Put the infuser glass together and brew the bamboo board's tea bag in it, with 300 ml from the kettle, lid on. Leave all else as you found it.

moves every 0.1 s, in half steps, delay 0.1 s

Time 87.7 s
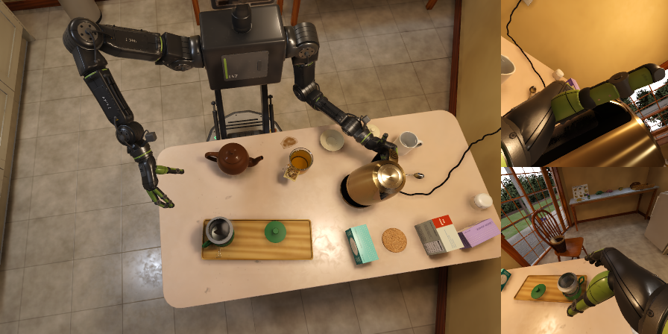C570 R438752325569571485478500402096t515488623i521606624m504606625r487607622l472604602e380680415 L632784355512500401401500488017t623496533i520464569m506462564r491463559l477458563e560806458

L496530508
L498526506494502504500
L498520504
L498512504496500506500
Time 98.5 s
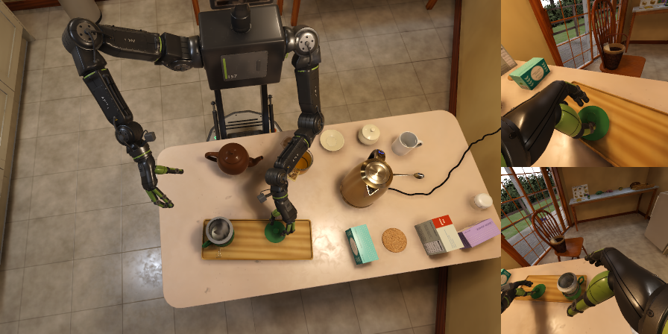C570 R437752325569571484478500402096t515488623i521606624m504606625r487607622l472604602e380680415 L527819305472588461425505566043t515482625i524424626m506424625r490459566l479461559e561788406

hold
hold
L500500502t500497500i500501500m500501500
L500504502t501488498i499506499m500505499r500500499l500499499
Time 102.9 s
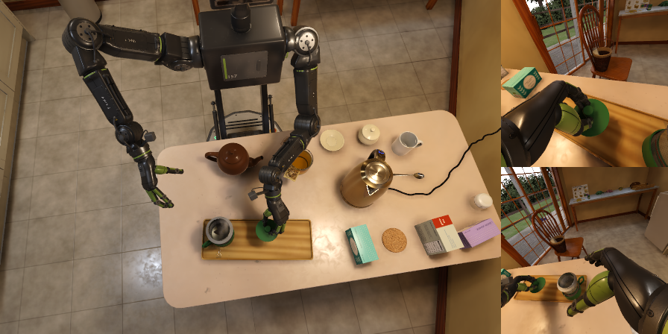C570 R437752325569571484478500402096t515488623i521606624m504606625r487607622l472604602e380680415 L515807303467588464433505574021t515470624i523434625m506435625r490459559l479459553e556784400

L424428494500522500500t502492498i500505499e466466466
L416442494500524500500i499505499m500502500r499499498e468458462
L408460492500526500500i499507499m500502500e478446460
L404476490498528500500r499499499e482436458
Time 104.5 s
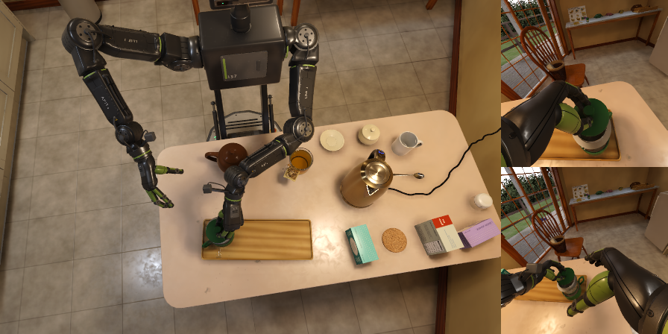C570 R437752325569571485478500402096t515488623i521606624m504606625r487607622l472604602e380680415 L471791299455587481469505595018t515470624i524435625m506438624r490457556l478458551e543758382

L504500506504500502500r500501502l500501502e502490496
L506502508506500502500e504488494
L506500508506500502500e504488494
L502500510506500500500e502488496
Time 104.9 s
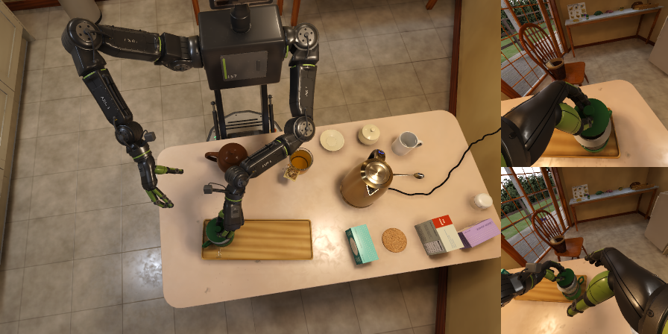C570 R437752325569571484478500402096t515488623i521606624m504606625r487607622l472604602e380680415 L472792299455587483469502595019t515470624i524435625m506437624r490458558l478459553e544757382

L502500510506500500500e502484494
L502504506e502488496
L504506502e500492498
L504508502e500494498
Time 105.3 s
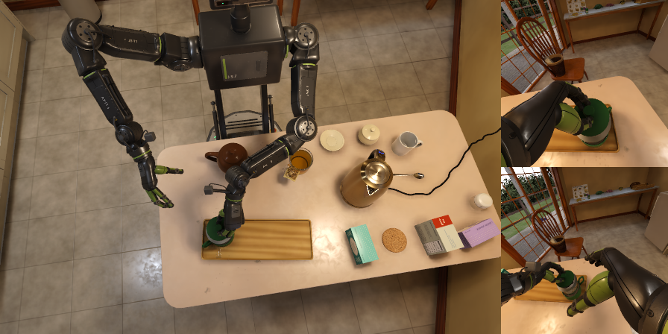C570 R437752325569571485478500402096t515488623i521606624m504606625r487607622l472604602e380680415 L472793301454588487469498595019t515470624i524435625m506437624r490458559l478459553e545754381

L502506502e500494498
L502508504e498496498
L502506502e498492498
L502508502e498492498
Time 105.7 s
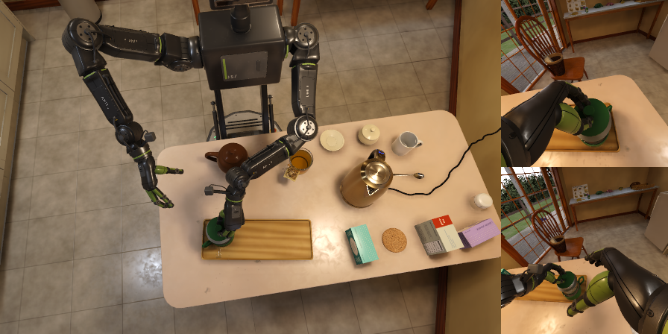C570 R437752325569571485478500402096t515488623i521606624m504606625r487607622l472604602e380680415 L472795301454588487469498595019t515470624i524435625m506437624r490458559l478459553e546753380

L502508502e498492498
L502508504t502495499i499505499r500500501l501500501e498494498
L502508504t502493499i499505499l501500500e498494498
L502496502t502492498i499505499m500500501r500499499e494502500
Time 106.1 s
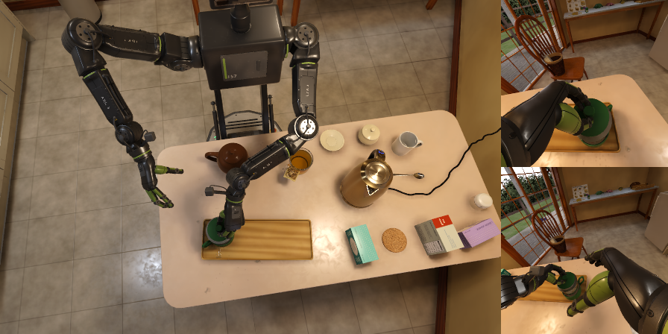C570 R437752325569571484478500402096t515488623i521606624m504606625r487607622l472604602e380680415 L472797301454588486469499595019t515471624i524435625m506438624r490458559l478459553e546752380

Lr500499498l500499498
Lt501491498i499506499
Li499507498m500501500r500500498
L502498504
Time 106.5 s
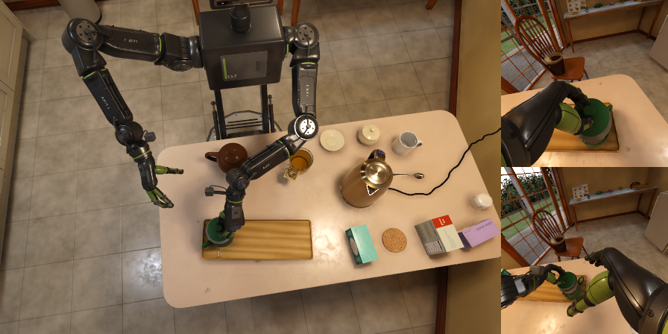C570 R437752325569571485478500402096t515488623i521606624m504606625r487607622l472604602e380680415 L472797301454588487469498595019t516470624i524435626m506438624r490457558l478459552e546752380

hold
Lt502492498i499506498
Lt501497499i500502499
Lt500501500i500499500m500499500
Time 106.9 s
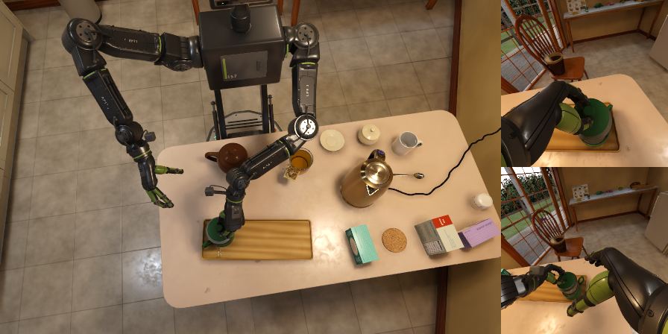C570 R437752325569571484478500402096t515488623i521606624m504606625r487607622l472604602e380680415 L472797301454588487469498595018t515470625i524435625m506439624r490458557l478458552e546752380

Lt500503500i500497500m500497500
Lt500504500i500496500m500495500
Lt500513500i500488500m500485501r500501502l500501502
Lt500517500i500484500m500476501r500503503l500502504
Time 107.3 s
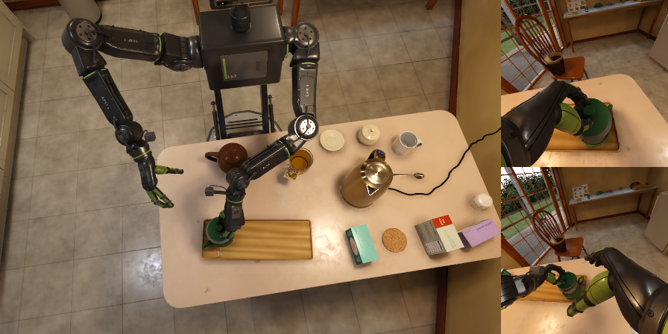C570 R437752325569571484478500402096t515488623i521606624m504606625r487607622l472604602e380680415 L472797301454588487469498595024t515473625i524432625m506436624r490458557l478458552e546752380

Li500488500m500476501r500501506l500501503
Lt500507500m500486500r500501504l501502503
Lm500500501r500501503l501502503
Lm500506501r500500502
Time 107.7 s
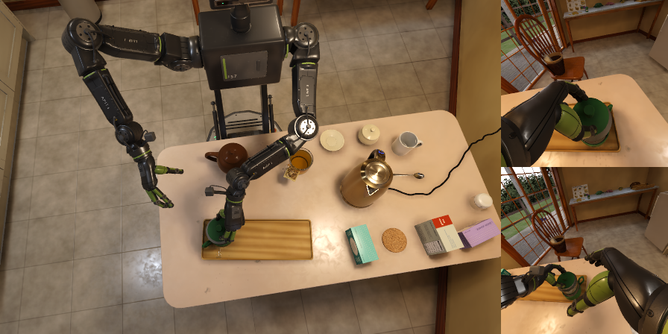C570 R437752325569571484478500402096t515488623i521606624m504606625r487607622l472604602e380680415 L472797301454588487469498595060t515489625i524418625m506411625r490460562l478460555e546752380

Lm500506500r500500502l500500502
Lr500500502
L502494504r500500502l500499501
L502490504l500499501
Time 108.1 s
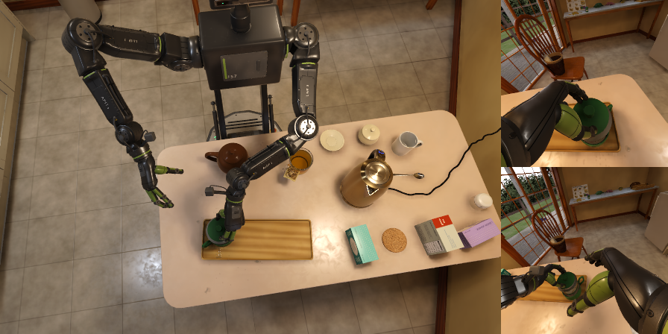C570 R437752325569571484478500402096t515488623i521606624m504606625r487607622l472604602e380680415 L472797301454588487469498595057t515489625i524418625m506417625r490460564l479462558e546752380

L504478504e504482494
L508464506
L520452514
L532444528
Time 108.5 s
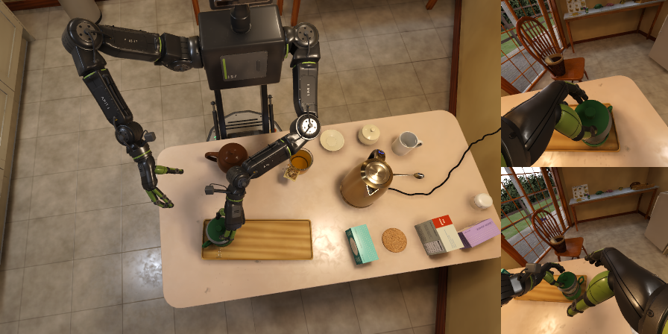C570 R437752325569571485478500402096t515488623i521606624m504606625r487607622l472604602e380680415 L472793301454588486469498595057t515489625i524417625m506417625r490460566l478461559e548749379

L548444542
L560446556
L566452562e584484514
L566460562e578484518
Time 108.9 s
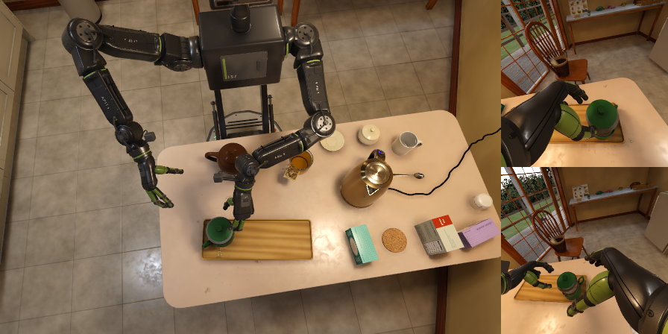C570 R437752325569571485478500402096t515488623i521606624m504606625r487607622l472604602e380680415 L482781309454588486469499595057t515489625i524417625m506417625r490460566l478461559e562746380

L554472552502500500500e562490518
L540480538
L524488522
L510492510
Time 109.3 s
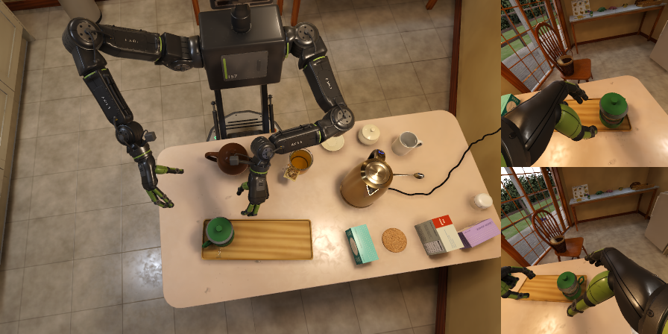C570 R437752325569571485478500402096t515488623i521606624m504606625r487607622l472604602e380680415 L493775320454588486469498595057t515489625i524417625m506417625r490460566l478461559e576744384

L502498504
hold
hold
hold
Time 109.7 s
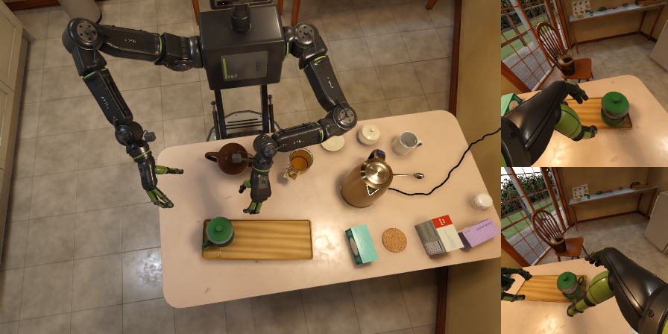C570 R437752325569571484478500402096t515488623i521606624m504606625r487607622l472604602e380680415 L494774320454588487469498595057t515489625i524417625m506417625r490460566l478461559e577744384

hold
hold
hold
hold
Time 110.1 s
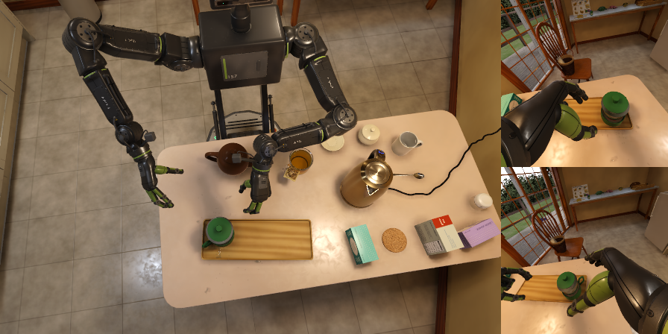C570 R437752325569571484478500402096t515488623i521606624m504606625r487607622l472604602e380680415 L494774321454588487469498595057t515489625i524417625m506417625r490460566l478461559e577744384

hold
hold
hold
hold
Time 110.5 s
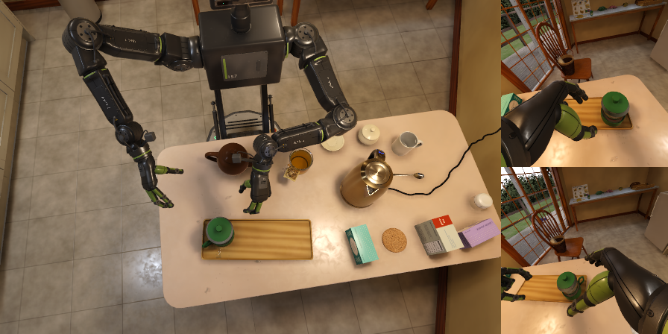C570 R437752325569571484478500402096t515488623i521606624m504606625r487607622l472604602e380680415 L494774320454588487469498595057t515489625i524417625m506417625r490460566l478461559e577744384

hold
hold
hold
hold
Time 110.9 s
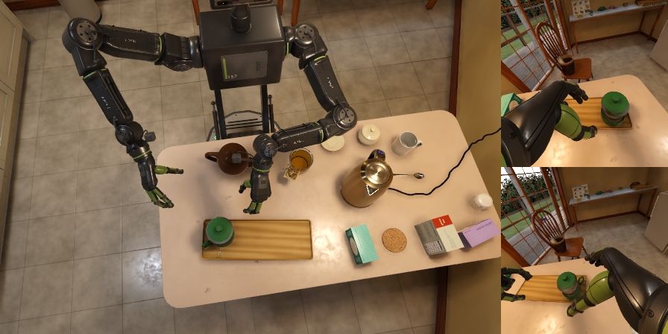C570 R437752325569571484478500402096t515488623i521606624m504606625r487607622l472604602e380680415 L494774321454588487469498595057t515489625i524417625m506417625r490460566l478461559e577744384

done
